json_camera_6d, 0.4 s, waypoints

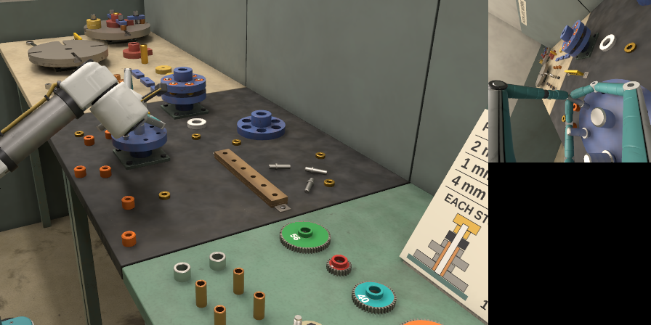R -254 -124 1242, -13 -12 98, 4 99 12, 7, tips 0 -9 165, 9 4 166, -9 5 166. Base. Camera 524, 1 -90 -44
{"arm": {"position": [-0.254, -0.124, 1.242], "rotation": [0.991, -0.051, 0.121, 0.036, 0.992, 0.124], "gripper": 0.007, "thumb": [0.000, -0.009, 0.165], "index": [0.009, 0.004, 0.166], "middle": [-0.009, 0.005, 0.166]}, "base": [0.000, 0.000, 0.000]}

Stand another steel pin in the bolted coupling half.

{"arm": {"position": [-0.252, -0.113, 1.234], "rotation": [0.991, -0.051, 0.121, 0.036, 0.992, 0.123], "gripper": 0.000, "thumb": [0.000, -0.007, 0.164], "index": [0.003, 0.002, 0.163], "middle": [-0.003, 0.002, 0.163]}, "base": [0.000, 0.000, 0.000]}
